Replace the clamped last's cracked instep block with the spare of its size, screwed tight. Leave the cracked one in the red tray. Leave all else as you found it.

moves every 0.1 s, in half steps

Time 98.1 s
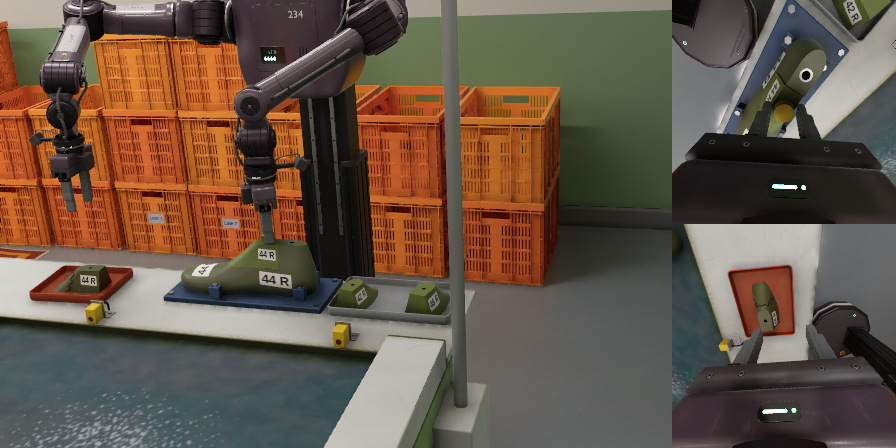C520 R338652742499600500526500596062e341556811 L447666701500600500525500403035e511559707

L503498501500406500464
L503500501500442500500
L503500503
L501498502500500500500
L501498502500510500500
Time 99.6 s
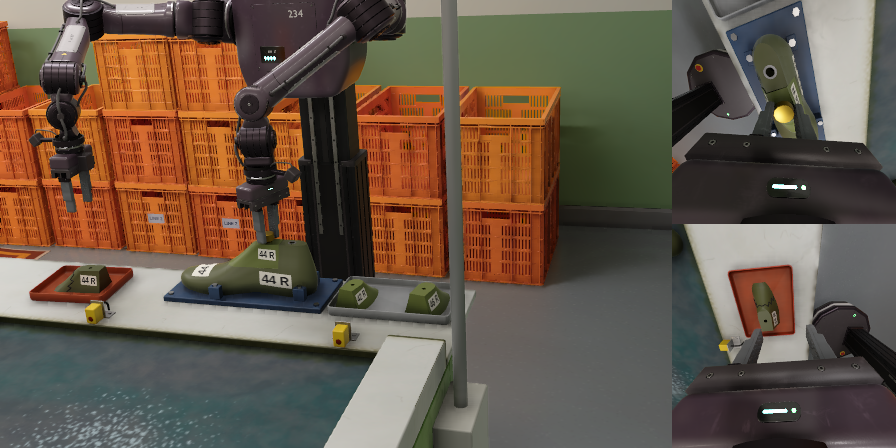C520 R338653742499600500526500596062e341556811 L447666701501600500433500426028e507552708

hold
hold
L502498504500526500500
L502498504500546500500
L502498504500554500500
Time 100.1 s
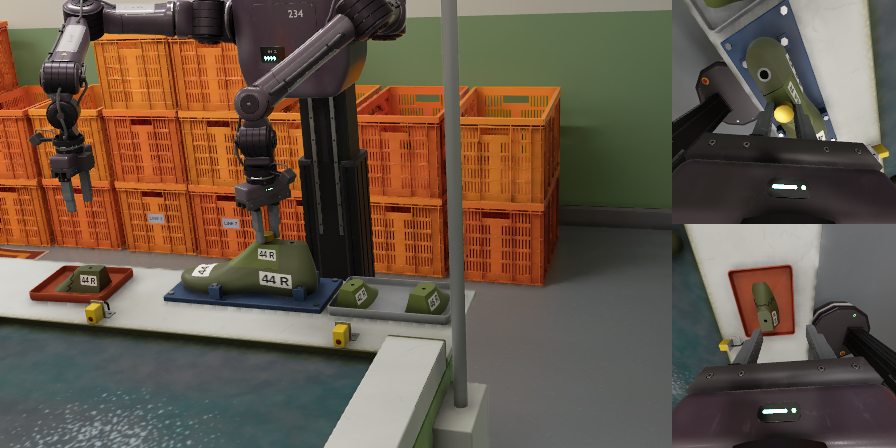C520 R338652742499600500526500596062e341556811 L447666701501600499420500440028e506551709

L502498504500552500500
L502498504501534502500
L503498503
L503498503500510500500e491492504
L503498503500508500500
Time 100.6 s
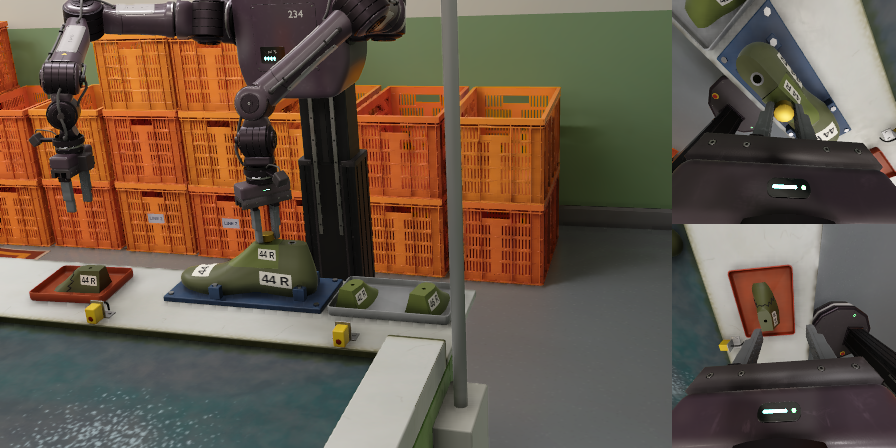C520 R338653742499600500526500596062e341556811 L446666701500600500411500455027e505549710

hold
hold
L503498503500504500515
hold
L503498503500504500500
hold
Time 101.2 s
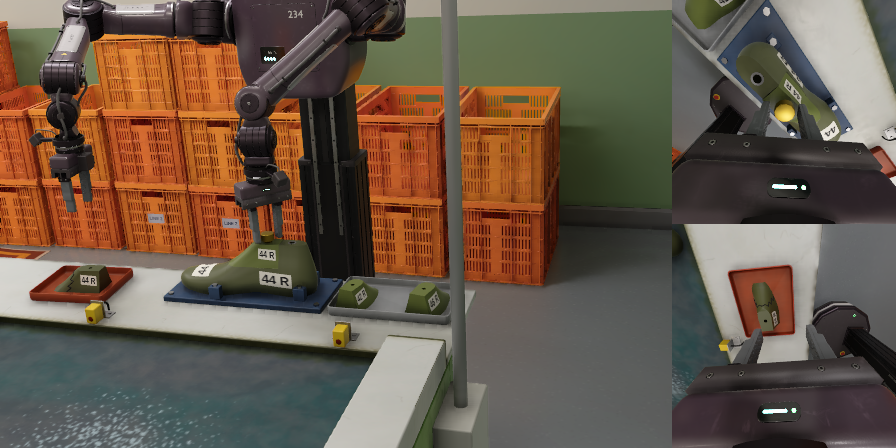C520 R338652742499600500526500596062e341556811 L447666701500600500410500457042e505548710

hold
hold
L502496499
L503484501
L504468500500500500537
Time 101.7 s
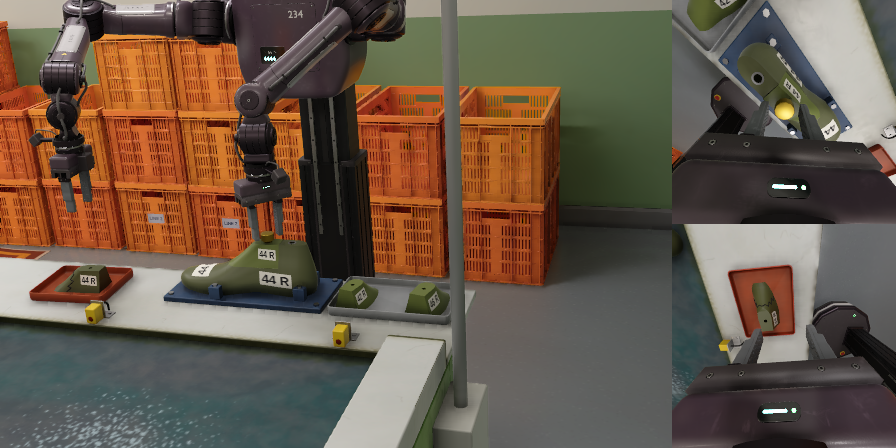C520 R338653742499600500526500596062e341556811 L447663701500600500410500457042e505547710

L517444494
L534428489
L558434478
L578448469
L587456465
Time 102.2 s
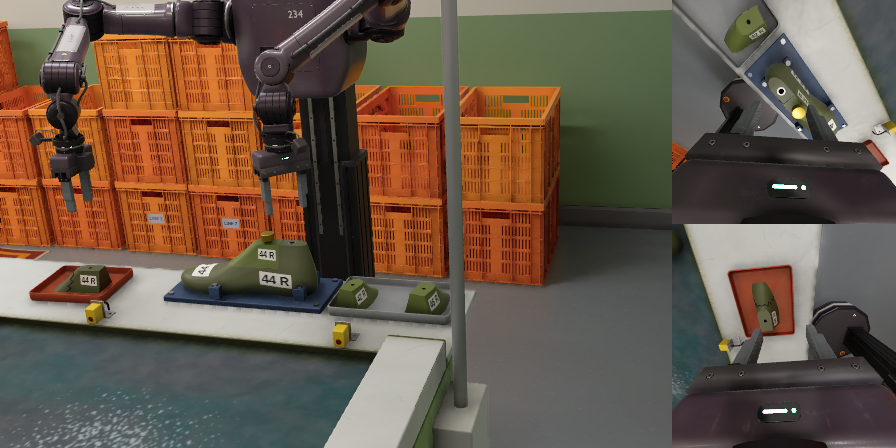C520 R338652742499600500526500596062e341556811 L461647695500600499410500457073e519536712

L587458463e583490509
L583458465e579498510
L578462469
L558470478e547498512
L538482487e530510504
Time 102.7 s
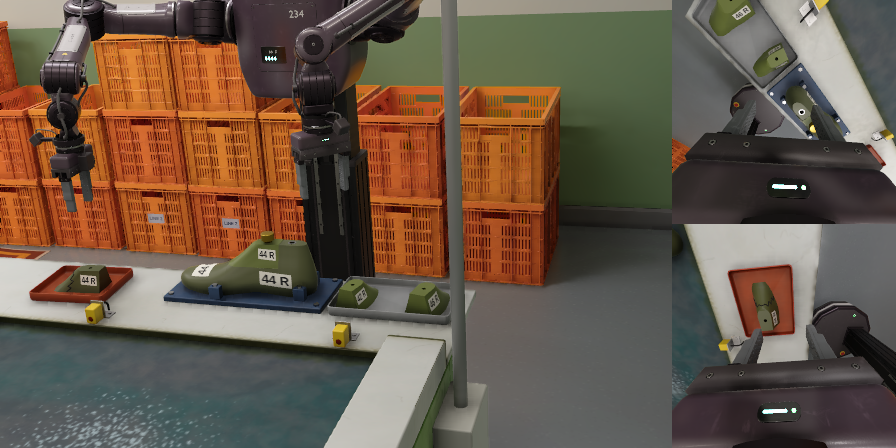C520 R338652742499600500526500596062e341556811 L480637687500600500410500457079e540534716

L519492494e513510499
hold
hold
hold
hold
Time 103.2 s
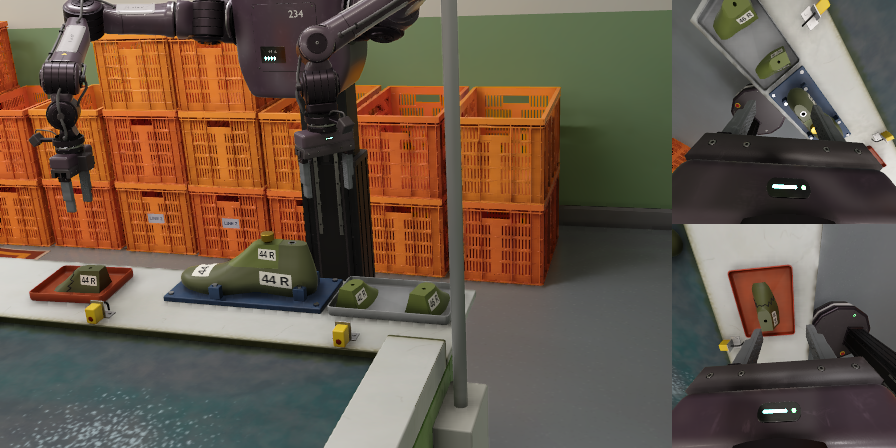C520 R338653742499600500526500596062e341556811 L481637686500600500410500457079e542535716

hold
hold
hold
hold
hold
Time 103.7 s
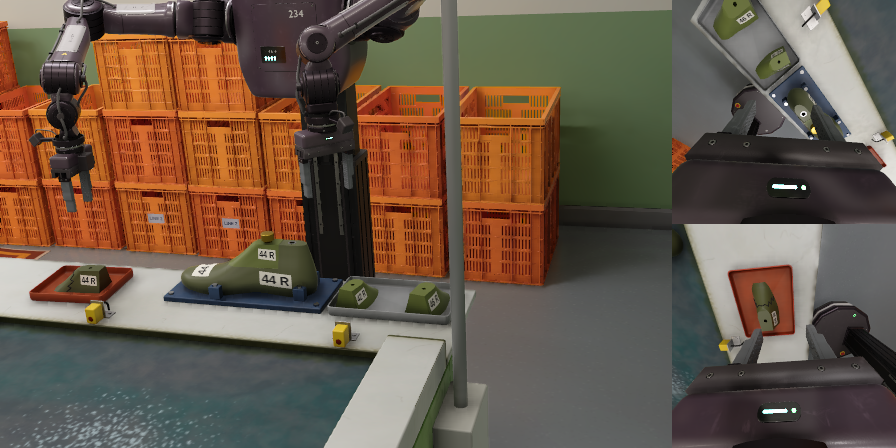C520 R338652742499600500526500596062e341556811 L481637686500600500410500457079e542535716

hold
hold
hold
hold
hold
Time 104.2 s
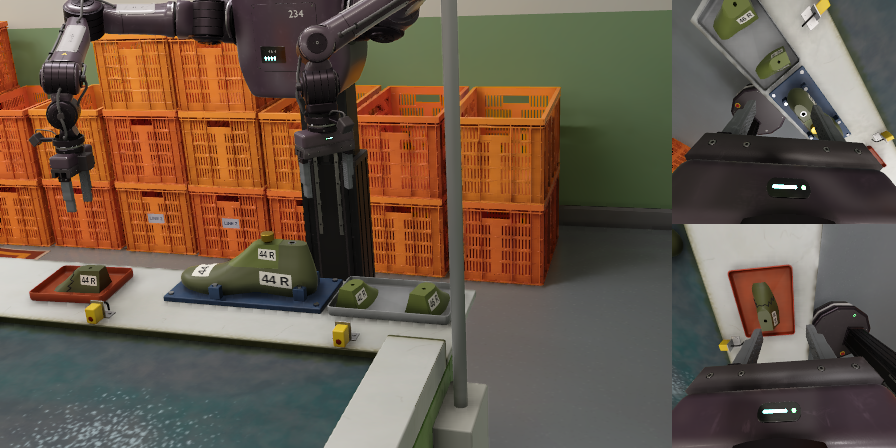C520 R338652742499600500526500596062e341556811 L481637686500600500410500457079e542535716

done
